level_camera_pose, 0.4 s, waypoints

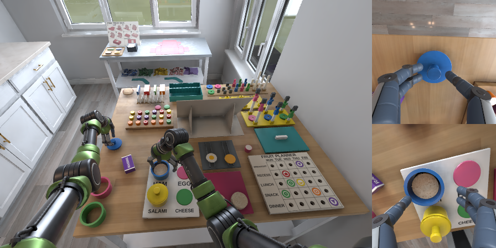R -107 736 440, 0 100 0, 99 0 -12, 89, tips 0 -54 145, 12 52 147, -12 53 147. L -429 774 640, 0 100 0, -1 0 100, 44, tips 0 31 145, 12 -30 147, -12 -30 147. Base. Camera 1691, 0 71 70, 100 0 0
R473684360500600500599500488089t500500500i500500500m500500500 L393694410500600500499500600044t500500500i500500500m500500500 B500500500

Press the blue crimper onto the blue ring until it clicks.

R496683347500600500597500474068t500515500i500489500m500488500 L393699410500600500499500600019t500488500i500512500m500512500
